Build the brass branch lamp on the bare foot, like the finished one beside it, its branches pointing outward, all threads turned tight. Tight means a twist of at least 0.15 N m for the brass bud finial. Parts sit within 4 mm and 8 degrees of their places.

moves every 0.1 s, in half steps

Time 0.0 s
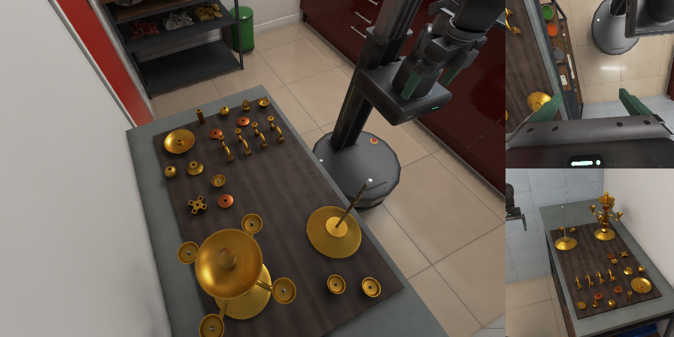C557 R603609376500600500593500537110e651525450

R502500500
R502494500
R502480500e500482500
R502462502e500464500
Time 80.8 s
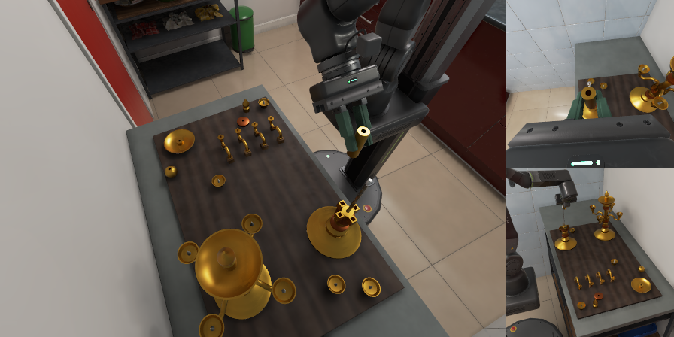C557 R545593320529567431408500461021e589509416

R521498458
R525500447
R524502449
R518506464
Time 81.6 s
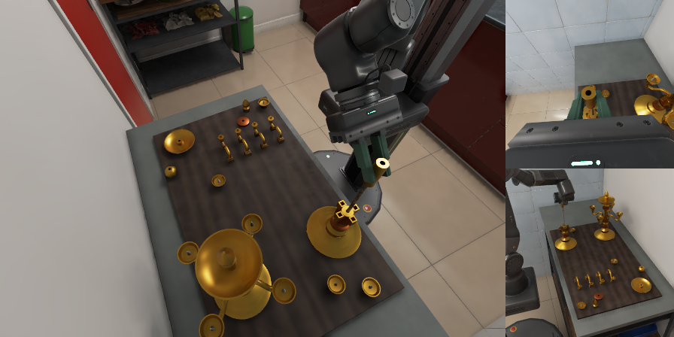C557 R551598307529567431408500461021e586510409

R500516504
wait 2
R502502504
R501500506
hold
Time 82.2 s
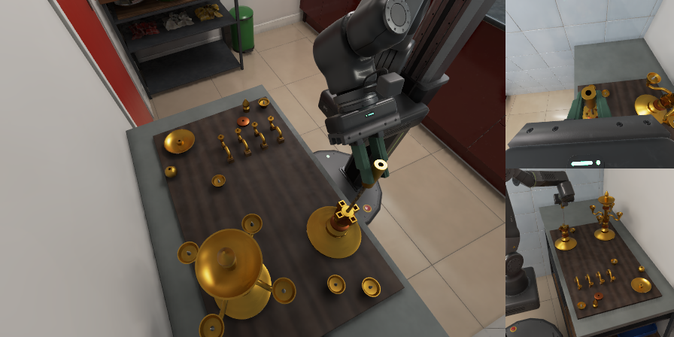C557 R551599307529566431408500461021e586510408

R502500504
R502502502
hold
R500504502
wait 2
R500502500
R500502498
hold
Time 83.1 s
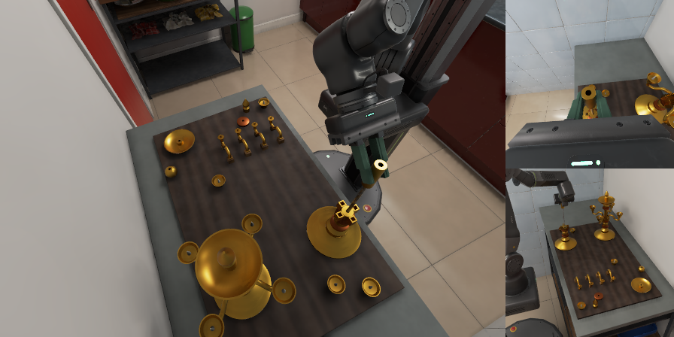C557 R551599307529566431408500461021e585510408

hold
R500496502
R498496504
R499496506500500500500
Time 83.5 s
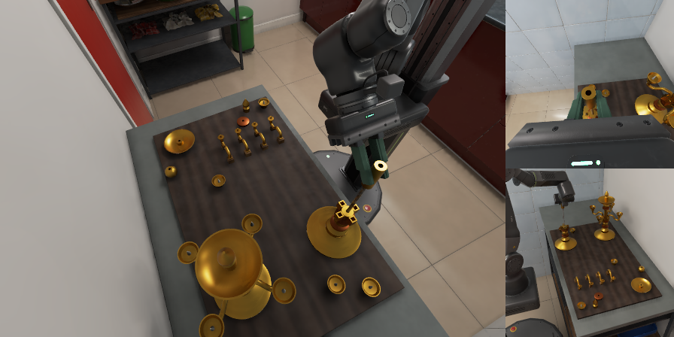C557 R551600307530567431408500461021e585510408

hold
R502498502
hold
R502500502
R500502502
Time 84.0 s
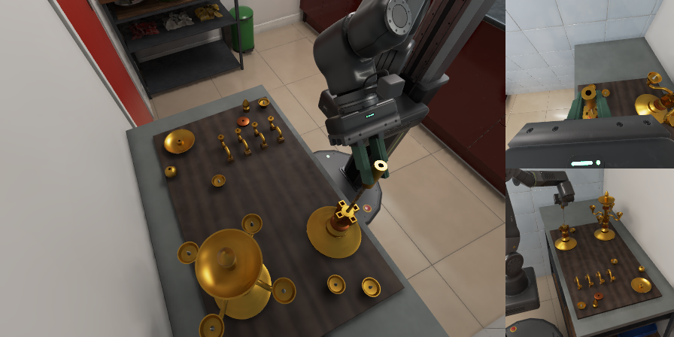C557 R551600307529567432408500461021e586510408

hold
hold
hold
R500518502
R500542502
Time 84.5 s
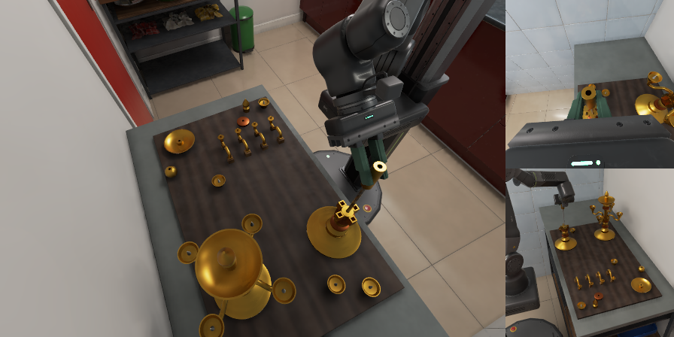C557 R551602307529567432408500461021e585510407

R500564502
R500576502
R500584502
R500584502
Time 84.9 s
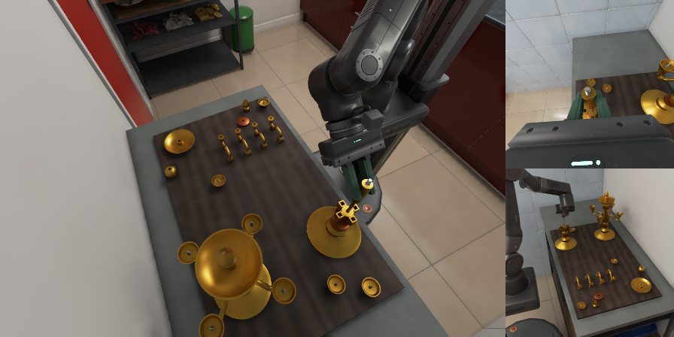C557 R551618307530567432408500461021e578513398

R502570502
R502552504
R500536504
R502524502500500500517
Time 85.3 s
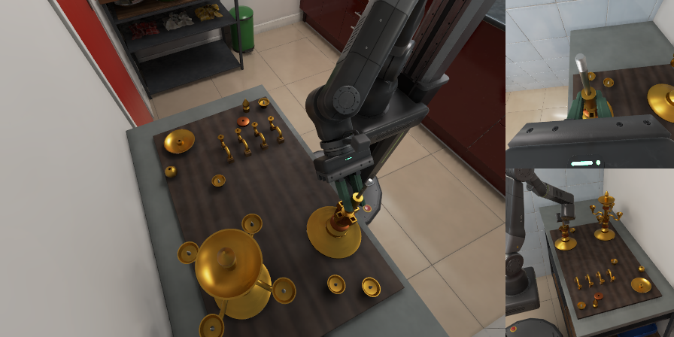C557 R551631307529567432408500461021e572516390

R502512502
hold
hold
hold
hold
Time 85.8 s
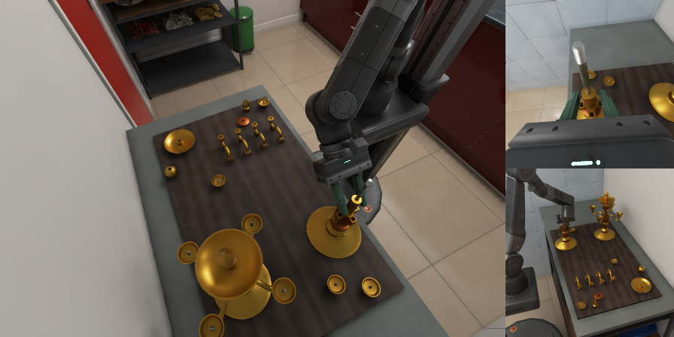C557 R551633307529567432408500461038e571517389

R491492523
R483486542500498500500
R482486546502494500500
R485494540504488502500
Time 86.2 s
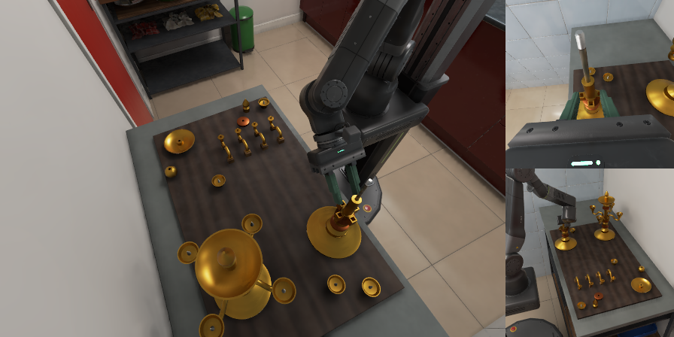C557 R548631314531567433409500459038e571516393

R485502542506476503500
R480508548509464505492
R477514554511452509500
R477516558513444512500
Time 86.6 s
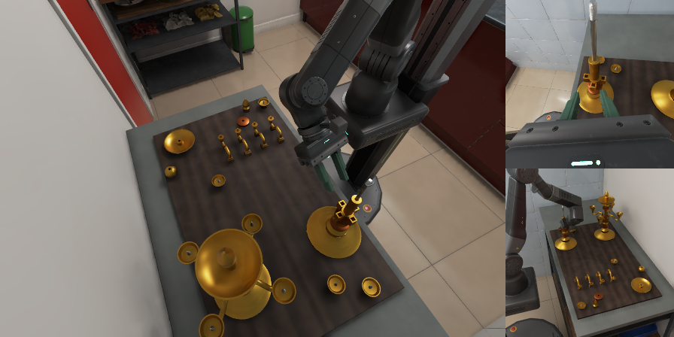C557 R544632324543573447423500436031e567517392

R474518561512442514500
R475520559512440516500
R475520559510440515500
R473520557508440517500
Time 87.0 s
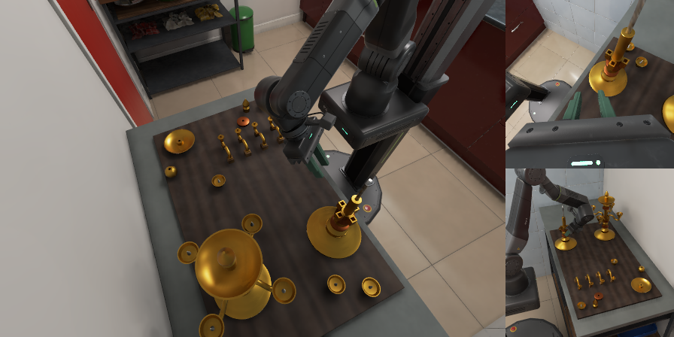C557 R538637337553581476458500409030e561521387

R469520559506440519500
R469518557504440519500
R469518557502440518500
R467520556500440518500
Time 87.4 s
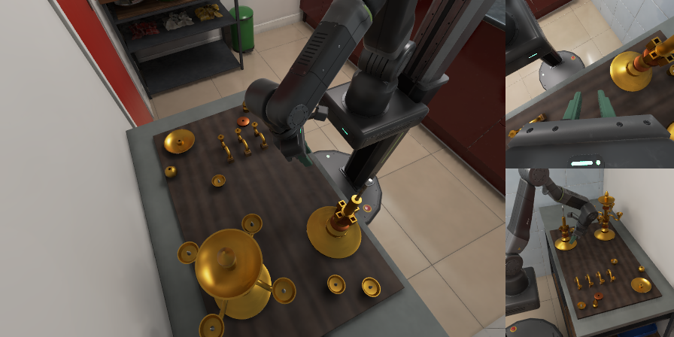C557 R531641349546589501503500400030e559523385

R467520554498440520500
R467518552496440520500
R467518552492440517500
R465518552490440517500
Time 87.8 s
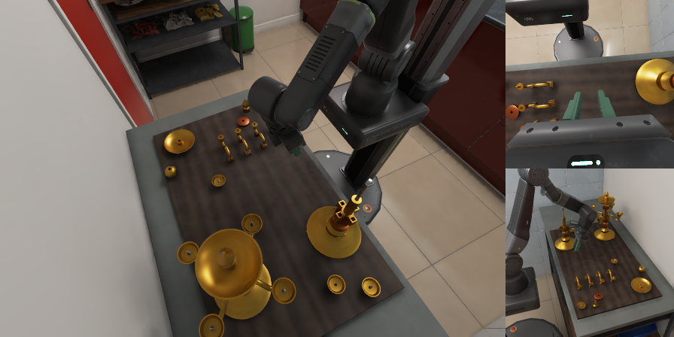C557 R523645361530594515547499412030e559522385

R464516550490440517500
R464516548488440515500
R466518548486440512500
R466518548484440512500
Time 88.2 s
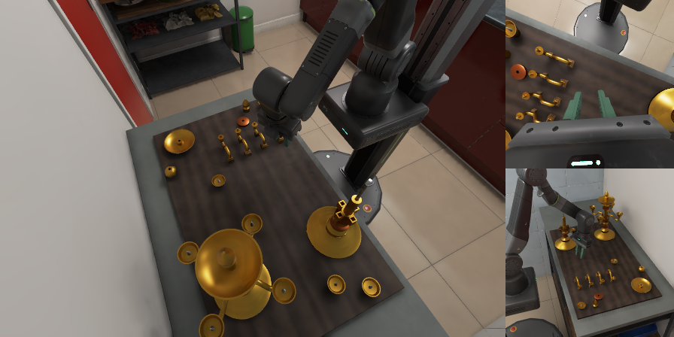C557 R515650371512598516581499442030e560520389

R468516547485440510500
R468516545483440508500
R468516545481440506500
R470516545481440504500
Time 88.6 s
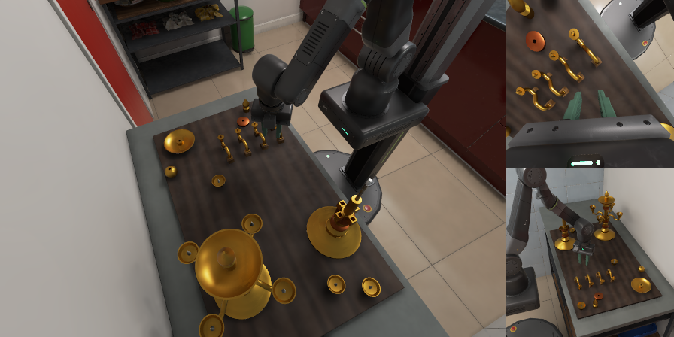C557 R508653381501600505599499484030e557519395

R471516543484442500500
R473516541484442498500
R477514538486448498500
R482510532488458499500
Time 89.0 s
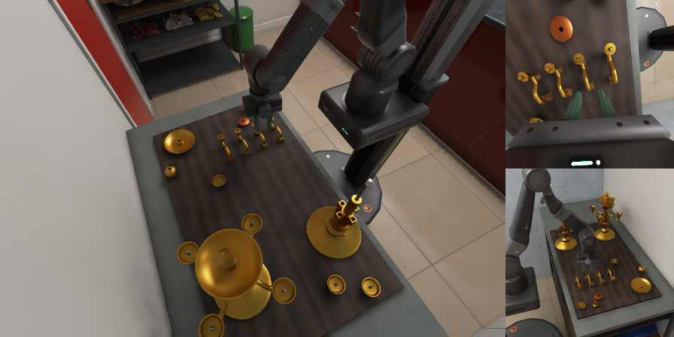C557 R501657390503600493596499526030e550521401

R489506521490470499500
R494504513494482499500
R497500506498490500500
hold
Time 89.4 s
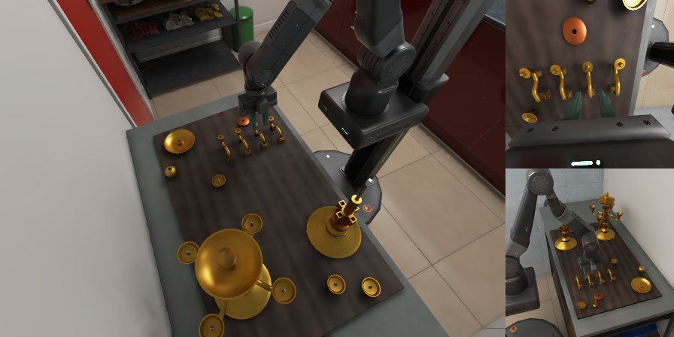C557 R499658394505599489591500542030e547522404

hold
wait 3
R504500500
hold
hold
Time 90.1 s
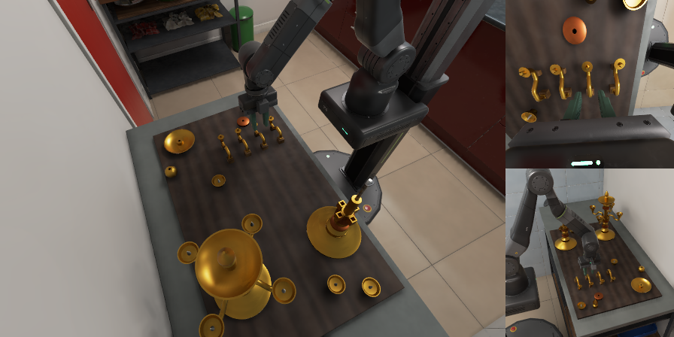C557 R500658394505599489591500542030e547522403

R502498500
hold
R502502500
R502518502
R502536502
R500542500
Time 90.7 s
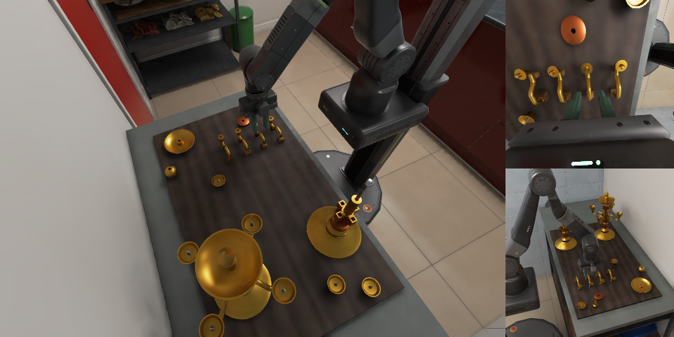C557 R500662394505599489591500542030e544524402

R500538500
R502532500500500500500
R502526502
R502514502
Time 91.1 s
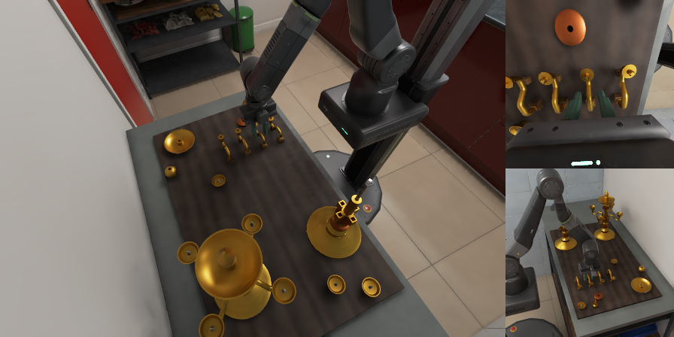C557 R500670394505599489591500542030e538528400

hold
hold
R502500500500500500470
hold
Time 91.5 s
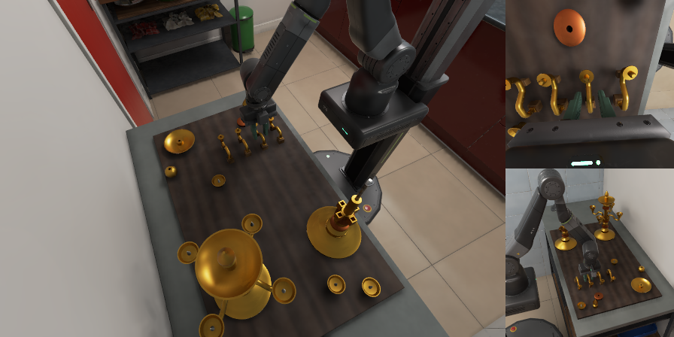C557 R500671394505599489591500542030e537529400

hold
R502498500
hold
hold
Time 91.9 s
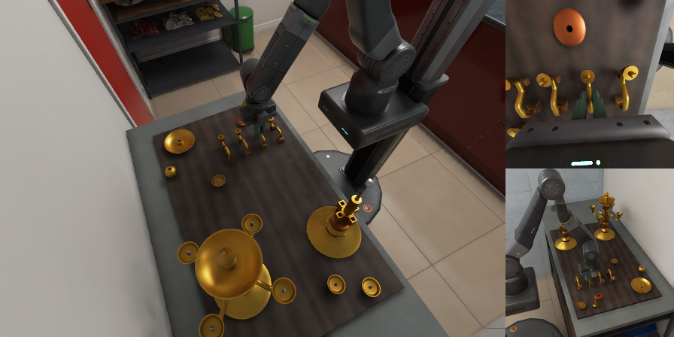C557 R500671394505599489591500542010e537529400

hold
R502498500
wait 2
R502474500
R502452496
R512444483
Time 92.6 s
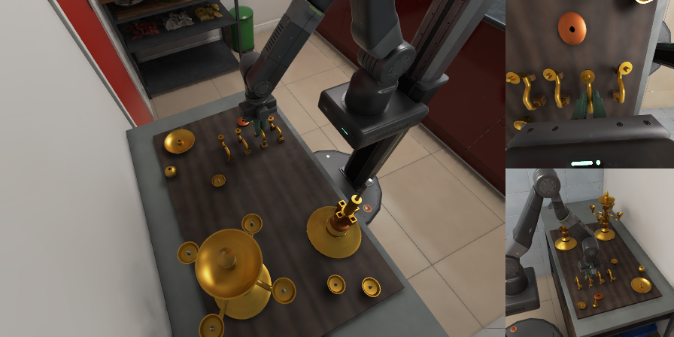C557 R500664393505599489591500542010e541526401

R520448464
R534452438
R544454417
R552456404500502500500
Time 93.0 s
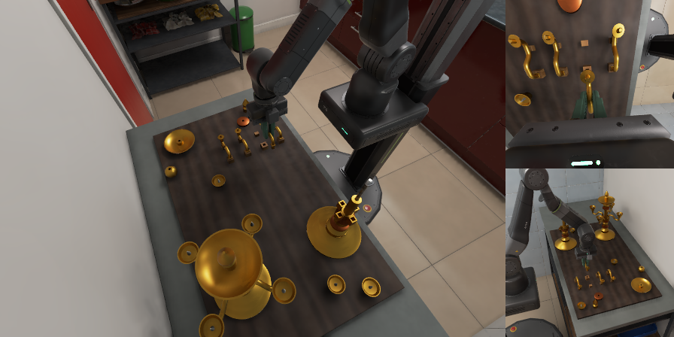C557 R508654378505599490591500542010e554520399

R554458400
R554458400
R555458398
R555458398
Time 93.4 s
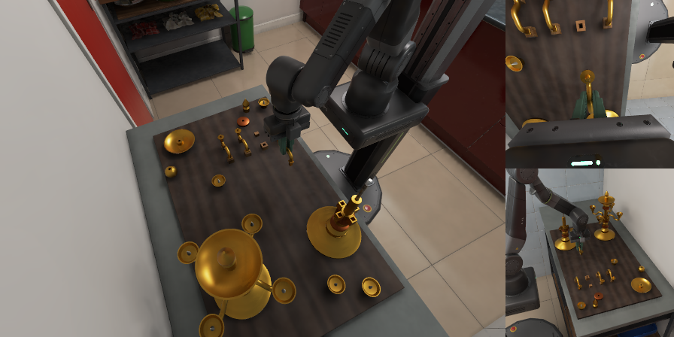C557 R519645355505599490591500541010e567516394

R555460398
R553458398498502500500
R553458398
R552460402
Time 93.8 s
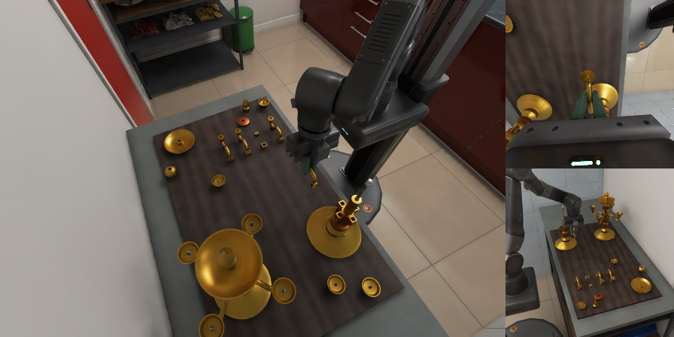C557 R531636333504599490592500540010e575516390

R549464409
R537470428
R524480453
R513490479498502498500
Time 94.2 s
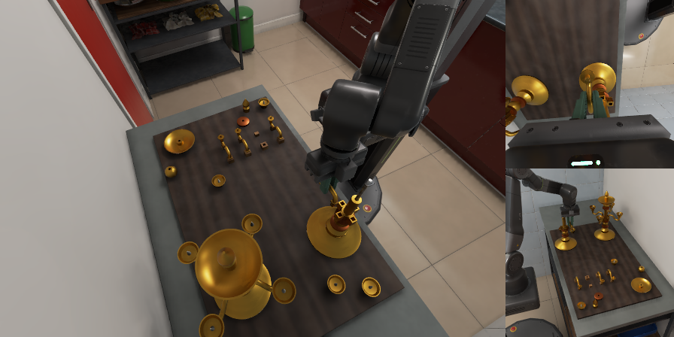C557 R538631319505599489592500540010e579517386

R504496497
R500498502500500500500
hold
R503498504
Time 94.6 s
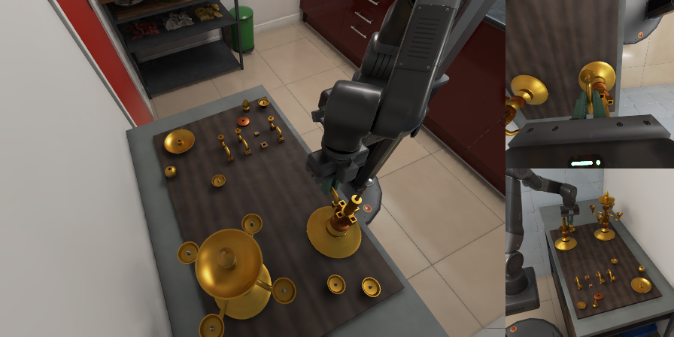C557 R539630318505599489592500540010e579517385

R519498510
R532498518500500498500
R530504518
R519510512500498498500
